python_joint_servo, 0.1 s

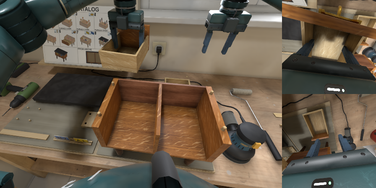R joints 103 22 -87 51 94 -103 30, 600 -194 313, 0 0 -100, 1 -100 0, 60. L joints 103 16 -88 53 97 -102 30, 590 127 309, 0 0 -100, -13 -99 0, 92. Torso joints 490. Base. Head 8 45. Camera 110 11 540, 70 10 -71, 14 -99 0
right.servo_j([1.790, 0.377, -1.515, 0.894, 1.649, -1.806, 0.521])
right.gripper.move(0.060)
left.servo_j([1.794, 0.271, -1.533, 0.917, 1.687, -1.777, 0.532])
left.gripper.move(0.092)
torso.move(0.490)
base.move(0.000, 0.000, 0.000)
head.move(0.138, 0.787)

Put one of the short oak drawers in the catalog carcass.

right.servo_j([1.790, 0.378, -1.515, 0.896, 1.649, -1.806, 0.522])
left.servo_j([1.821, 0.318, -1.490, 1.047, 1.703, -1.826, 0.357])
left.gripper.move(0.110)
head.move(0.141, 0.787)
